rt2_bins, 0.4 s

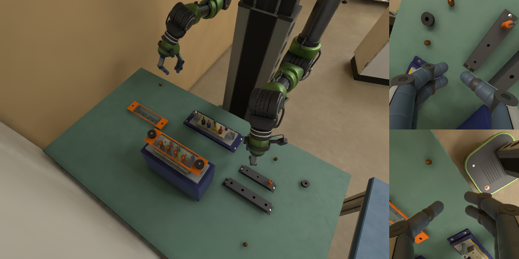R 297 -242 127, 0 0 -100, -86 51 0, 30, tips 0 -24 146, 12 23 147, -12 23 147. L 461 239 106, -16 -2 -99, 88 45 -16, 17, tips 0 18 146, 12 -17 147, -12 -16 147. Base. Camera 825 255 763, -43 -31 -85, -56 83 -2

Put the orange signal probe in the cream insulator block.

0 128 128 128 128 128 128 194 128 128 128 128 128 128 128 128 128 149 186 106 128 123 148 220 128 128 128 128 128 128 128 128 128 128 128 128
